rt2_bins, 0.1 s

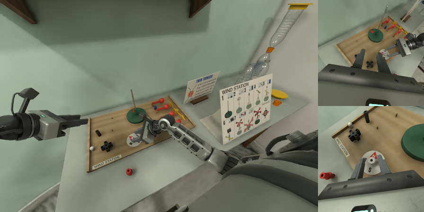R 440 -54 47, 39 66 -65, 86 -51 -1, 39. L 479 121 235, 47 -60 -64, -79 -62 0, 35. Base. Head -26 43. Camera 115 -36 547, 66 -32 -68, -43 -90 0

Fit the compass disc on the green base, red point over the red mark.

0 129 130 125 128 128 128 165 128 128 128 128 128 128 174 128 128 128 128 128
